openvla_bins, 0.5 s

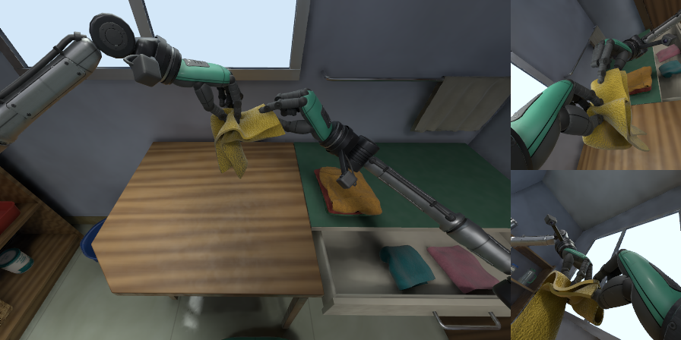R 21 -120 423, -94 -11 31, -15 -71 -69, 0, tips 16 36 125, 17 51 125, 7 45 63, -10 43 56, -22 42 51. L -57 -112 436, 23 60 77, -85 50 -14, 0, tips 16 -44 123, 29 -57 126, 3 -58 126, -12 -51 122, -28 -52 109. Base. Head 0 41. Camera 1376, 0 -71 -70

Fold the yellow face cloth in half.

126 128 128 130 135 122 0 128 128 128 128 128 128 128 128 128 128 128 128 128 128 128 127 131 131 130 129 126 0 128 128 128 128 128 128 128 128 128 128 128 128 128 128 128 128 128 128 128 128
